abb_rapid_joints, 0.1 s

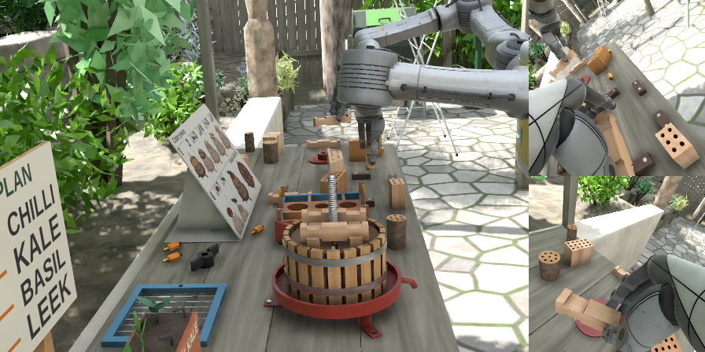R joints 91 107 -101 100 -114 60 -81, 540 -629 165, 27 8 -96, 31 -95 1, 16, tips 16 36 133, 26 68 135, 7 68 134, -11 47 60. L joints 98 25 -86 115 76 -40 29, 445 -217 150, 1 -1 -100, 0 100 -1, 104, tips 8 17 130, 25 -119 132, 7 -117 132, -12 -123 128. Torso joints 658. Base. Camera 520 1411 602, 13 -95 -29, -99 -11 -7
T_ROB_R: MoveAbsJ [91.0,107.2,-101.5,99.8,-114.1,59.8,-81.1], vmax, fine, tool0;
T_ROB_R: g_MoveTo 15.9;
T_ROB_R: Set_thumb [16.2,35.8,133.3];
T_ROB_R: Set_index [25.9,67.8,134.9];
T_ROB_R: Set_middle [7.5,68.1,134.4];
T_ROB_R: Set_ring [-10.8,46.9,60.3];
T_ROB_L: MoveAbsJ [97.8,24.8,-85.6,115.3,75.5,-40.4,28.6], vmax, fine, tool0;
T_ROB_L: g_MoveTo 103.7;
T_ROB_L: Set_thumb [8.0,16.5,129.9];
T_ROB_L: Set_index [25.1,-119.2,132.2];
T_ROB_L: Set_middle [6.5,-116.9,131.7];
T_ROB_L: Set_ring [-12.3,-122.6,128.0];
Set_torso [657.9];
Set_base [0.0,0.0,0.0];

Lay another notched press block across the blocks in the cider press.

T_ROB_R: MoveAbsJ [92.5,105.1,-98.4,105.7,-113.4,62.2,-82.2], vmax, fine, tool0;
T_ROB_R: g_MoveTo 1.4;
T_ROB_R: Set_thumb [19.6,65.4,119.7];
T_ROB_R: Set_index [22.6,51.1,129.0];
T_ROB_R: Set_middle [6.2,52.2,127.4];
T_ROB_L: MoveAbsJ [96.8,35.2,-85.2,123.2,79.5,-40.2,24.4], vmax, fine, tool0;
T_ROB_L: Set_thumb [9.1,11.6,131.9];
T_ROB_L: Set_index [25.2,-121.3,131.2];
T_ROB_L: Set_middle [6.5,-109.8,132.7];
T_ROB_L: Set_ring [-12.2,-121.9,128.8];
